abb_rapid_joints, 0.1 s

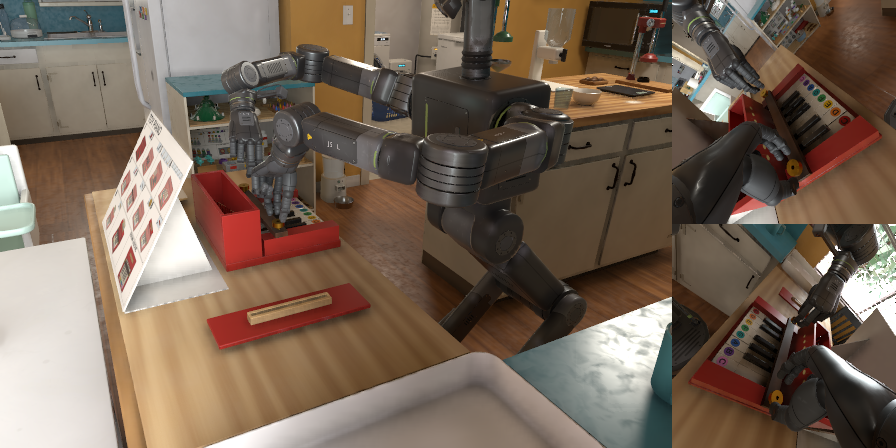R joints 116 63 -109 99 124 -63 -55, 463 -260 993, 8 -5 -100, 15 99 -4, 34, tips 15 22 124, 23 71 125, 6 71 125, -10 40 66, -21 39 60. L joints 97 24 -87 91 99 -61 -26, 483 -25 974, 14 9 -99, -1 100 9, 34, tips 15 -23 124, 23 -72 125, 6 -71 126, -10 -40 66, -22 -39 60. Torso joints 262. Base. Camera 835 928 1416, -41 -81 -42, -89 45 1
T_ROB_R: MoveAbsJ [115.5,63.5,-108.9,99.5,123.8,-62.9,-55.1], vmax, fine, tool0;
T_ROB_R: g_MoveTo 34.1;
T_ROB_R: Set_thumb [15.0,22.1,124.0];
T_ROB_R: Set_index [23.4,71.3,125.2];
T_ROB_R: Set_middle [5.9,71.1,125.4];
T_ROB_R: Set_ring [-9.6,40.1,66.2];
T_ROB_R: Set_little [-21.3,39.0,59.6];
T_ROB_L: MoveAbsJ [96.8,23.5,-87.3,91.5,98.7,-61.3,-25.5], vmax, fine, tool0;
T_ROB_L: g_MoveTo 33.6;
T_ROB_L: Set_thumb [15.4,-22.8,124.5];
T_ROB_L: Set_index [23.3,-71.6,125.2];
T_ROB_L: Set_middle [6.0,-71.2,125.6];
T_ROB_L: Set_ring [-9.9,-40.0,66.2];
T_ROB_L: Set_little [-21.5,-38.9,59.6];
Set_torso [262.5];
Set_base [0.0,0.0,0.0];

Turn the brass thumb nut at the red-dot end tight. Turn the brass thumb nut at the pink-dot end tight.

T_ROB_R: MoveAbsJ [113.1,59.8,-106.9,93.3,129.3,-71.3,-72.1], vmax, fine, tool0;
T_ROB_R: g_MoveTo 34.4;
T_ROB_R: Set_thumb [14.9,22.1,123.9];
T_ROB_R: Set_index [23.5,71.9,125.4];
T_ROB_R: Set_middle [5.0,71.7,124.8];
T_ROB_R: Set_ring [-9.6,40.2,66.3];
T_ROB_R: Set_little [-21.6,39.0,59.6];
T_ROB_L: g_MoveTo 33.7;
T_ROB_L: Set_thumb [15.7,-23.4,124.7];
T_ROB_L: Set_little [-21.0,-39.2,59.6];
